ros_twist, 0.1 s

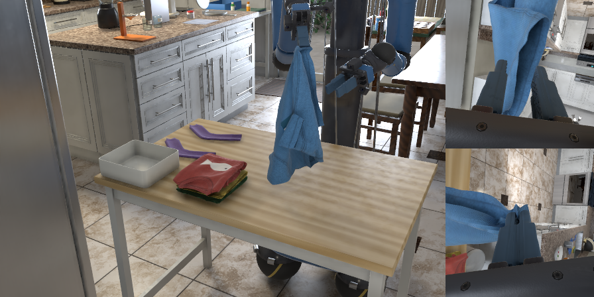R 588 50 1232, 75 40 -53, 49 21 85, 3. L 480 115 1083, 83 -45 -34, 47 88 0, 31. Base. Camera 1814 457 1505, -80 -44 -41, -47 88 -3

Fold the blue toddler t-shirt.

right_twist: {linear: {x: 0.000, y: 0.000, z: 0.000}, angular: {x: 0.00, y: 0.00, z: 0.00}}
right_gripper: {position: 0.000}
left_twist: {linear: {x: 0.011, y: 0.018, z: -0.092}, angular: {x: 0.00, y: 0.00, z: 0.00}}
left_gripper: {position: 0.031}
cmd_vel: {linear: {x: 0.000, y: 0.000}, angular: {z: 0.00}}
